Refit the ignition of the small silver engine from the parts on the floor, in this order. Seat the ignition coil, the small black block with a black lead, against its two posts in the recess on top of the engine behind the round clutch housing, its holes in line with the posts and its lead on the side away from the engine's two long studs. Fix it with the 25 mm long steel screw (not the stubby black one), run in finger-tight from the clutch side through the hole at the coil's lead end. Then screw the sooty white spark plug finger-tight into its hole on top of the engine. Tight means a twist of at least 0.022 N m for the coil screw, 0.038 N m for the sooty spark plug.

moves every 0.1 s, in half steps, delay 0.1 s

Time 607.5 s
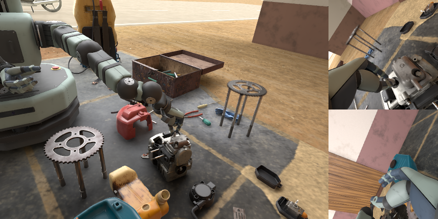C530 R412556383596471500511535407034t513516605i519563605m506562605r491534555e322586373 L515616405500600500416500446000t512469606i513450606m505464562r492466555e436553431

L502502506502540500500t501489496i502511496m500500498r500500498
L500500506502554500500t502484493i502515494m500500497
L498500502502560500500t501482492i502512495r500500497e536426566
L500498502500578500500t501483493m500500497
L502498502500596500500t500485494i502513495r500500498
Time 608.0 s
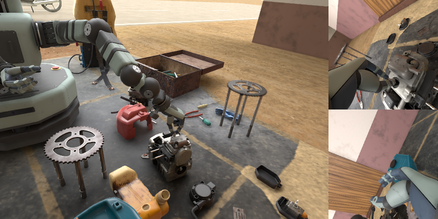C530 R412556383596471500511535407034t513516605i519563605m506562605r491534555e322587373 L515616405500600500401500487000t513468605i513452605m505464560r492466553e442536440

L500500502500602498500m500500497r500500498
L500500502500606498500
L500500502500606500500m500500497r500500498
L498500502500604500500
L498500500500600500500m500500498r500500498
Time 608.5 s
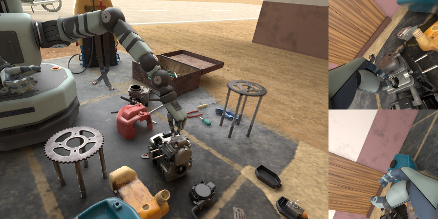C530 R412556383596471500511535407034t513516605i519563605m506562605r491534555e322587373 L515616405500600500440500580000t513468605i513452605m505463555r492466550e453531463

L498500500500592500500
L498498502500566498500m500499498r500499498
L498498504500530498500
hold
hold
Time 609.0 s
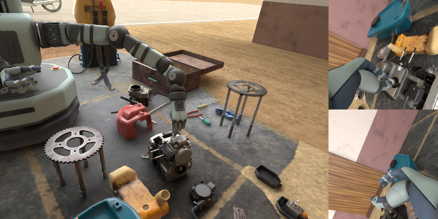C530 R412556383596471500511535407034t513516605i519563605m506562605r491534555e322587373 L515616405501600500485500599000t512468605i513452605m505462553r492465548e455544464

L498498502t501489497i501510497r500499500
L498496500500494500500t500497499i500503499r500499500
L498496498500462502500t500501500i500500499r500501500
L498496500500426502500i500500499r500501500
L500496504500408500500t501500500i500499500
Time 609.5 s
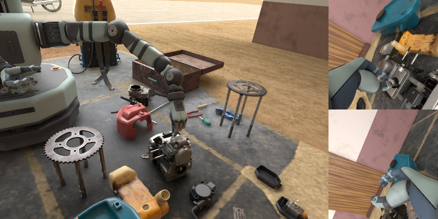C530 R412556383596471500511535407034t513516605i519563605m506562605r491534555e322587373 L515616405499600500458500591002t511470605i513450605m505462553r492465548e454534463

L500496504500398498500t501501499i500499500
L500496502500396498500t501503500i500497500
L500496500500396498500
L498496500500394500500
L498496498500396500500t500502500i499500500m500501504r500501504
